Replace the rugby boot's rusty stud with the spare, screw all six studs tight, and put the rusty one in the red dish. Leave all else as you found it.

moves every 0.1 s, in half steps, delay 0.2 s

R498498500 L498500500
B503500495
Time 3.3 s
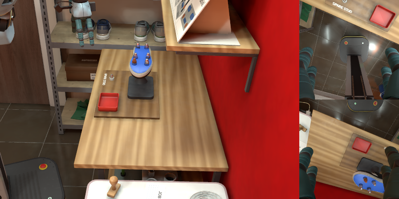C534 R444631539500600500462500592112t519434631i519566631m481566631r481434631e418552471 L428637608500600500538500408112t519566631i519434631m481434631r481566631e378590666

B510502482
B519503466
R504502502 B528504451
B534504441
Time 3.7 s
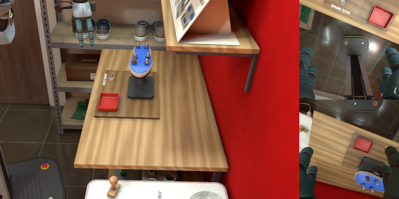C534 R445630537500600500465500594112t519434631i519566631m481566631r481434631e418552471 L431637606500600500535500406112t519566631i519434631m481434631r481566631e382590666

L504500500 B538504435
B538504434
B535504438
B530504447
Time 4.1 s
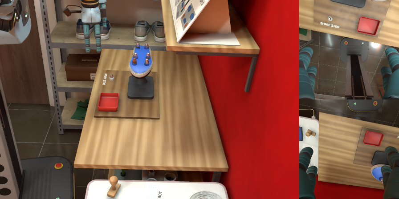C534 R456631526500600500483500599112t519434631i519566631m481566631r481434631e416552466 L455638596500600500517500402112t519566631i519434631m481434631r481566631e414590664

B522503460
B513502476
hold
hold
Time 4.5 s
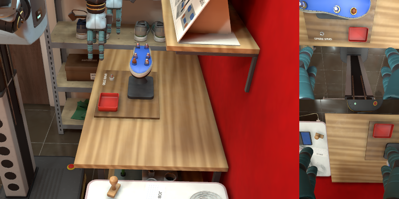C534 R461631515500600500497500600112t519434631i519566631m481566631r481434631e412552461 L471637585500600500503500400112t519566631i519434631m481434631r481566631e443590657

R494498502
hold
hold
L506506500t500497500i500504500m500504500r500496500
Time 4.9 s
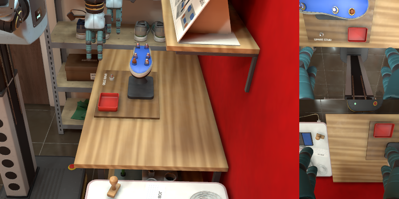C534 R460630514500600500498500600112t519434631i519566631m481566631r481434631e412552460 L470637584500600500502500400112t519566631i519434631m481434631r481566631e445590656

L504512500500500502500t500488500i500512500m500512500r500488500
L506518500t500488500i500512500m500512500r500488500
L508524500500500504500t500489500i500511500m500511500r500489500
L512530499500500504500t500489500i500511500m500511500r500489500
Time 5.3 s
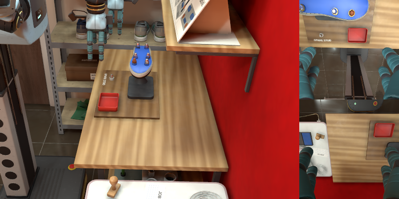C534 R461631514500600500498500600112t519434631i519566631m481566631r481434631e412552460 L472638584499600500502500400101t519558631i519441631m481441631r481559631e446591656

L516534499500500504500t500489500i500511500m500511500r500489500
L518534497498500504500t500489500i500511500m500511500r500489500
L518534497498500504500t500489500i500511500m500511500r500489500
L518532497500502504500t500489500i500511500m500511500r500489500
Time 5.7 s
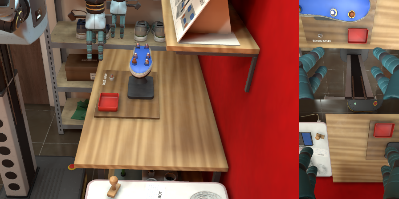C534 R461631514500600500498500600112t519434631i519566631m481566631r481434631e412552460 L474644584496600500502500400074t519544631i519454631m481454631r481546631e447593655

L518532499t500488500i500511500m500511500r500489500
L518532497500500502500t500488500i500512500m500512500r500488500
L520532497498500504500t500489500i500512500m500512500r500488500
L522532497t500494500i500507500m500507500r500493500
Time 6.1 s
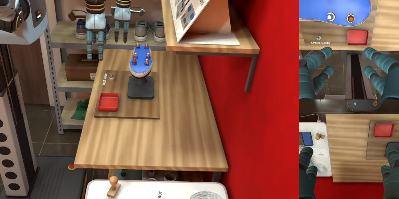C534 R461631514500600500498500600112t519434631i519566631m481566631r481434631e412552460 L478650584494600500501500400047t519530631i519467632m481467632r481533632e448596653

L522532499500500504500t500496499i500506499m500506499r500494499
L524530499500500504500t500495498i500507498m500507498r500493498
L524528497t500488496i500517494m500517494r500483494
L526526497500500502500t500496499i500506498m500506498r500494498
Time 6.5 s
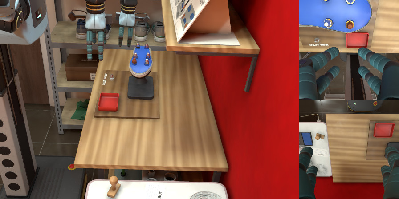C534 R461631514500600500498500600112t519434631i519566631m481566631r481434631e412552460 L482655583491600500501500400028t519521631i519477631m481477631r481523631e449599650

L526524497500500502500t500504502i500497502m500497502r500503502
L526520497500502504500
L522518497
L516512497500500502500t500502500
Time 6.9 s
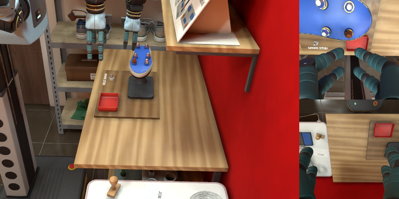C534 R461631514500600500498500600112t519434631i519566631m481566631r481434631e412552460 L487660582488599500501500400019t519518630i519483630m481483630r481517630e451601647

L512508499500500502500i500499500m500499500r500501500
hold
hold
hold
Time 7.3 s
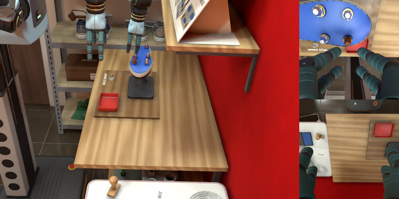C534 R461631514500600500498500600112t519434631i519566631m481566631r481434631e412552460 L490662582486599500501500400025t519521631i519480631m481480631r481520631e452603643

hold
hold
hold
L496498502
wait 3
L494510502498500500500
L488524505
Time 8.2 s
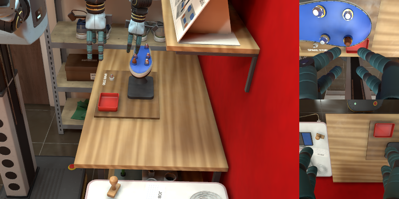C534 R461631514500600500498500600112t519434631i519566631m481566631r481434631e412552460 L490662582486599500501500400025t519521631i519479631m481479631r481521631e452603643

L484542507
L482552507
L486550505
L490544504
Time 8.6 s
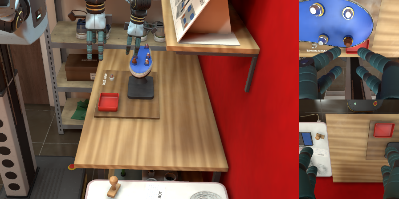C534 R461631514500600500498500600112t519434631i519566631m481566631r481434631e412552460 L489666582486599500501500400025t519521631i519479631m481479631r481521631e451604644

L494536502
L496528502
L498516500500500498500
hold
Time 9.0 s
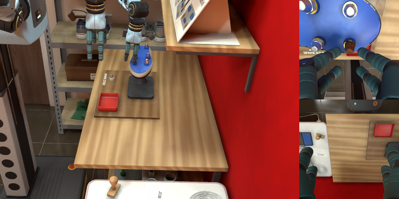C534 R461631514500600500498500600112t519434631i519566631m481566631r481434631e412552460 L487674583486599500501500400025t519521631i519479631m481479631r481521631e451608645

hold
hold
L498500502t500495500i500505500m500505500r500495500
hold
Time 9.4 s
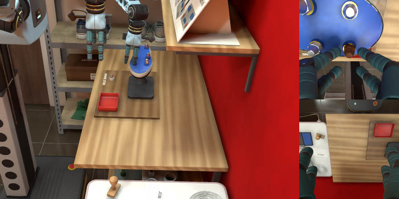C534 R461631514500600500498500600112t519434631i519566631m481566631r481434631e412552460 L487676583486599500501500400025t519521631i519479631m481479631r481521631e451609645

L500500500t500495500i500505500m500505500r500495500
L498500500500498500500t500495500i500505500m500505500r500495500
L498500498500488500500t500497500i500503500m500503500r500497500
L498500498500478500500t500494498i500511496m500510496r500490496
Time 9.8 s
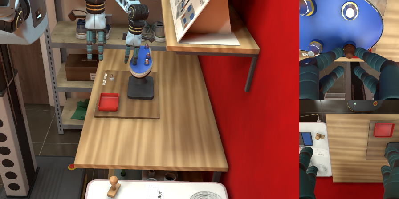C534 R461631514500600500498500600112t519434631i519566631m481566631r481434631e412552460 L487676583486599500501500400015t519516631i519484631m481484631r481516631e451609645

L498500496500466500500t500488494i500521490m500519491r500481491
L498498496500458500500t500483491i500528484m500524486r500476486
L500498494500454500500i500527485m500518489r500482489
L500498494500454500500t500482492i500528485m500519489r500481489
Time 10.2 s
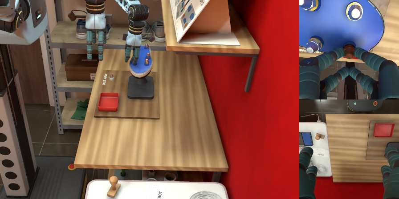C534 R461631514500600500498500600112t519434631i519566631m481566631r481434631e412552460 L487677582486599498515500401011t518514630i519486631m481494628r481506628e451609645

L500498494500454500500
L500498496500456500500t501482492
L500498496500468500500
hold
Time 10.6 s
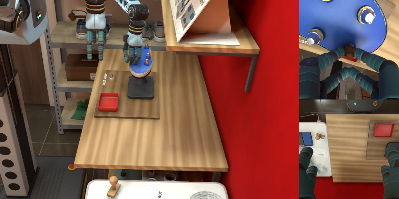C534 R461631514500600500498500600112t519434631i519566631m481566631r481434631e412552460 L488677581487599494541500409011t517514630i519487631m481495627r481505627e450610645

L498498500
hold
hold
L500498498500476498500t501484493i499524488m500515492r500485492
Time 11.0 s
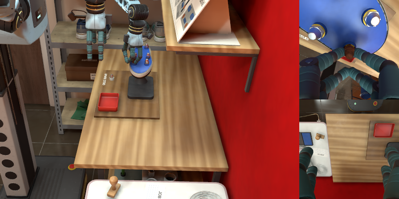C534 R461631514500600500498500600112t519434631i519566631m481566631r481434631e412552460 L488677581488599493550500414011t518514630i519487631m481495628r481505627e450610646

L502498496500450498500t501486495i499522490m500513494r500487494
L506498492500416498500t501488495i499520491m500511495r500489495e498498506
L510498492500390500500t500489496i499519492m500510496r500490496e496496510
L514498493498374500500t500489496i499518493m500509496r500491496
